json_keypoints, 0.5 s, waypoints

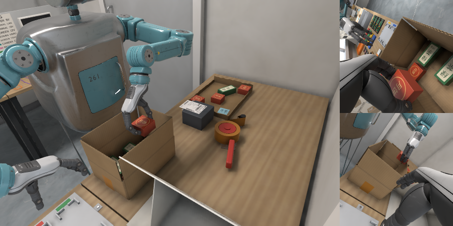R 404 -390 205, 1 19 -98, 14 97 19, 96, tips 15 -12 123, 21 106 124, 4 106 125. L 421 -93 211, 27 16 -95, 6 98 18, 54, tips 15 -11 124, 21 -80 125, 4 -80 125. Base. Camera 842 -489 645, -50 65 -57, 82 57 -6
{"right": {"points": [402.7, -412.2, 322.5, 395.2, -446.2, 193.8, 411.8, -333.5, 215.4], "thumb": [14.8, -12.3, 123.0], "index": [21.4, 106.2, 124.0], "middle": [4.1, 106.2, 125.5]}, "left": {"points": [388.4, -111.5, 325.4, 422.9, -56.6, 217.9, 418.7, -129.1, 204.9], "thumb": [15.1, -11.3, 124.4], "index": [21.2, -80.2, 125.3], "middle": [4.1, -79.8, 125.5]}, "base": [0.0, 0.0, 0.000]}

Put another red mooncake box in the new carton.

{"right": {"points": [402.7, -412.3, 322.4, 395.2, -446.3, 193.7, 411.8, -333.5, 215.3], "thumb": [14.8, -12.6, 123.1], "index": [21.4, 106.2, 124.1], "middle": [4.1, 106.4, 125.4]}, "left": {"points": [392.8, -111.6, 203.5, 426.9, -64.2, 94.7, 423.5, -121.9, 84.3], "thumb": [16.1, -27.5, 122.5], "index": [21.2, -69.1, 124.1], "middle": [4.2, -72.8, 124.3]}, "base": [0.0, -0.1, 0.000]}
